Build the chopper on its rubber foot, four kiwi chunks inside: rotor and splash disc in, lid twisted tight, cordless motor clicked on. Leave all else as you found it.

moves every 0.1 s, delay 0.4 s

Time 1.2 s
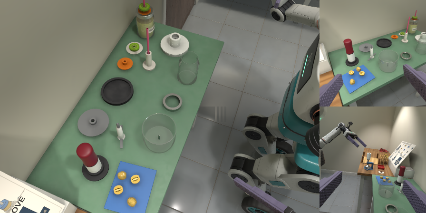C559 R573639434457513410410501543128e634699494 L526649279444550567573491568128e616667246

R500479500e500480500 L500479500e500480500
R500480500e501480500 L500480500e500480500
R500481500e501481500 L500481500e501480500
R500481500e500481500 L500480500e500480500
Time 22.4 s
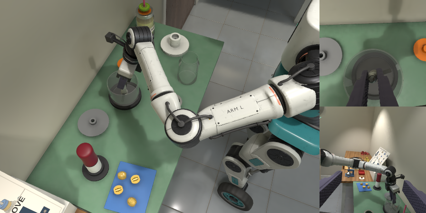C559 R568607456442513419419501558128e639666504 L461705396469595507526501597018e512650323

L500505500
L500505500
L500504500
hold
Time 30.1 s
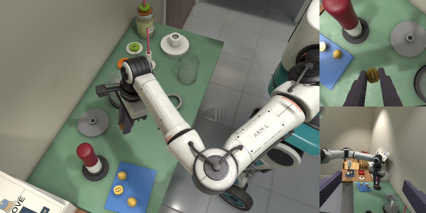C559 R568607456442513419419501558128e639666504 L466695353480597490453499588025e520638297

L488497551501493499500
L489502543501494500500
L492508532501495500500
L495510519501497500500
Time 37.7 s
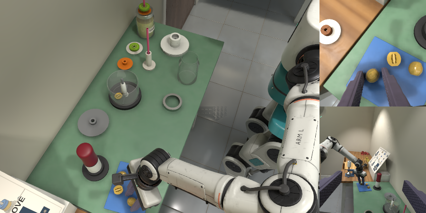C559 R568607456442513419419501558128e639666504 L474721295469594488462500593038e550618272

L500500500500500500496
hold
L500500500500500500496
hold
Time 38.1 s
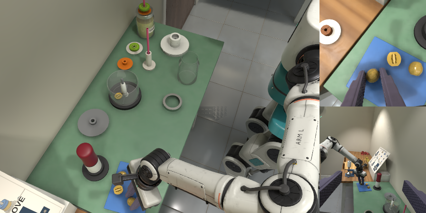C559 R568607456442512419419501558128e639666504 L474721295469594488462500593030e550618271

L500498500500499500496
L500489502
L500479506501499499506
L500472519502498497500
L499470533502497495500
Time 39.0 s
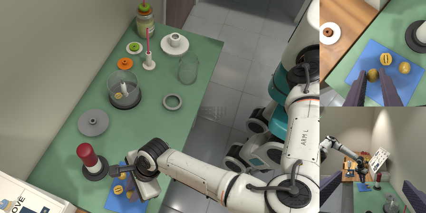C559 R568607456442512419419501558128e639666504 L473709303473596489459499591026e550617272

L497483553503496495500
L497485553504496495500
L497487553504496495500e468517531
L497488553503496495500
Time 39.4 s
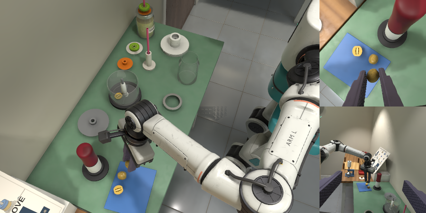C559 R568607456442513419419501558128e639666504 L472700324482598492453499588026e538626278

L497488554503497495500
L497490555503497495500
L497491554503496495500
L497493554503496495500
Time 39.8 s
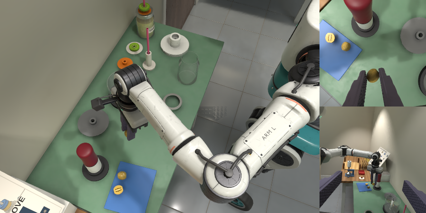C559 R568607456442513419419501558128e639666504 L471694348490599496448498585026e524634292

L497495555504496495500
L497498555504496495500
L497502554503496496500
L497507550503496496500
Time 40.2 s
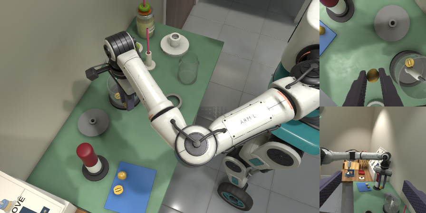C559 R568607456442513419419501558128e639666504 L470690371499600500443499582026e513639311

L498513537503497497500
L499517523503498498500
L499512510
hold
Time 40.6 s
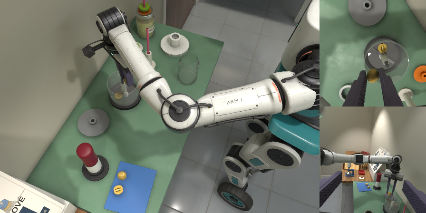C559 R568607456442513419419501558128e639666504 L469690395507600505438501578026e508640333

hold
hold
hold
L501511500500499499500
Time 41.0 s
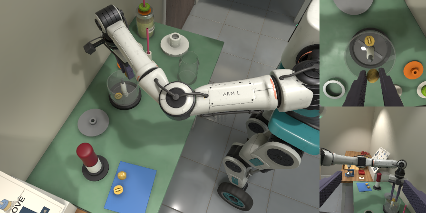C559 R568607456442513419419501558128e639666504 L468695401509599508437500577026e508642338

L502522499
L501529499
L500531500
L500532500
L500530500
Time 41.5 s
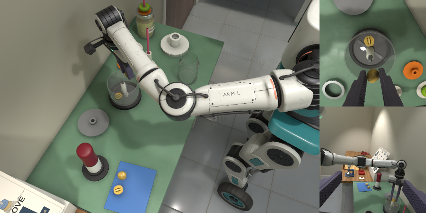C559 R568607456442512419419501558128e639666504 L469698401510599508436500577026e508644337

L500524500
L500517500
L500508500
hold
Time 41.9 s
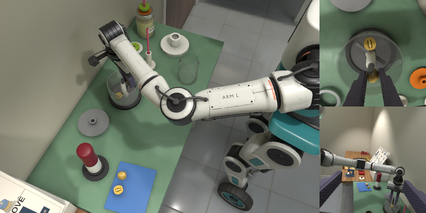C559 R568607456442513419419501558128e639666504 L469712401510599508436501577026e509649337

L500500500
hold
L500500500500500500514
L500500500500500500507
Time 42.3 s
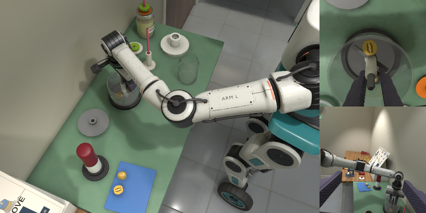C559 R568607456442513419419501558128e639666504 L469718401510599508436500577026e510651337

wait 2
L500497500500500500496
L500486500
L500472500
L500459500
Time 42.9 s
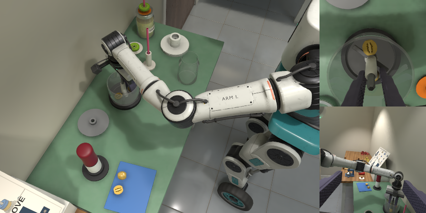C559 R568607456442513419419501558128e639666504 L469718401510599508436500577040e510651337

L500451500499501500500
L500447496498501502500
L500448490497502504500
L499454477496502505497e498476484
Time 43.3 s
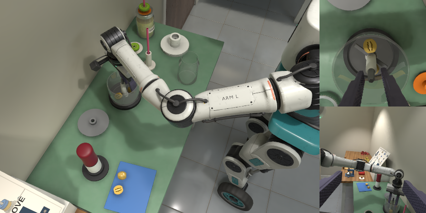C559 R568607456442513419419501558128e639666504 L469709401509599508436500577036e509646337

L500461467495502506500e500472473
L501473456495502506500e504476462
L502484449496502505500e508487458
L502495446496502504500e512495456
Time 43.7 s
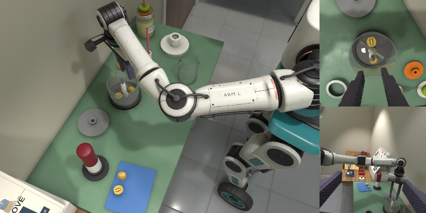C559 R568607456442512419419501558128e639666504 L469687398505600505438499578036e507636333

L502502446495502505500
L501508446495503505500
L501511447496503505500
L502515448496502505500
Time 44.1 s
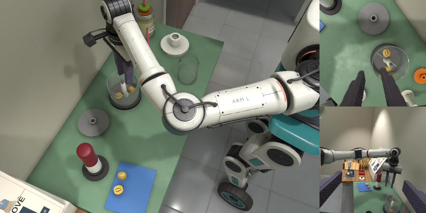C559 R568607456442512419419501558128e639666504 L469676378495600498440499580033e511630315

L502518449495502505500
L501521450495502505500
L501523451496502506500
L501526453496502506500
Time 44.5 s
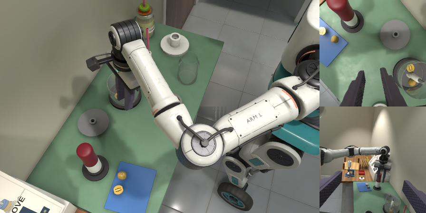C559 R568607456442512419419501558128e639666504 L470680354487599492443499582033e520630296

L501527457496502505500
L501526467497502504500
L501522478498501503500
L500513489498500502500
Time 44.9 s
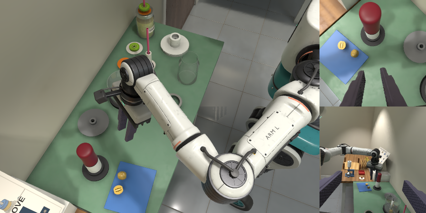C559 R568607456442512419419501558128e639666504 L470690332478596486446499584033e534628281

hold
hold
hold
L498510499500500500513
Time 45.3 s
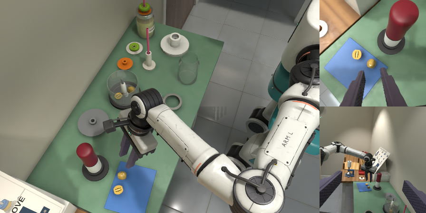C559 R568607456442512419419501558128e639666504 L471700320472594483448500585033e540626276

L495520497
L492527496501500500500
L491530496
L492529496
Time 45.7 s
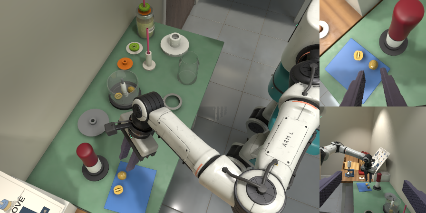C559 R568607456442512419419501558128e639666504 L470701319471594482448500585033e540627277

L493526495
L494520496
L496513497
L498506499
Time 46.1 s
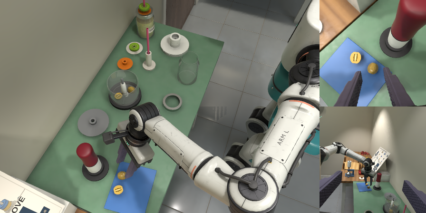C559 R568607456442513419419501558128e639666504 L467713318472594483448500585046e537629279

hold
L500500500
L500500500
L500500500500500500496
